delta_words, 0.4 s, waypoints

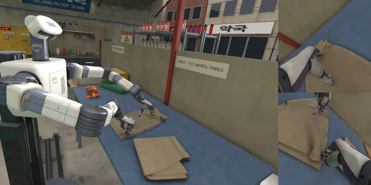R -37 546 878, 0 100 -1, 87 1 49, 0, tips 14 38 125, 21 51 126, 2 49 126, -13 47 122, -27 49 110. L 100 532 1122, 2 100 -4, -91 0 -41, 96, tips 15 11 123, 21 -102 125, 4 -104 125, -13 -105 121, -28 -101 104. Base. Camera 580, 2 30 95, 100 -8 0

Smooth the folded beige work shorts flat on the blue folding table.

R left 1 away 1 open 1t506541478i496476488m502488493r500500500l500500500 L right 0 tipaway 0t500500500i500498500m500500500r500500500l500499499 B500500500
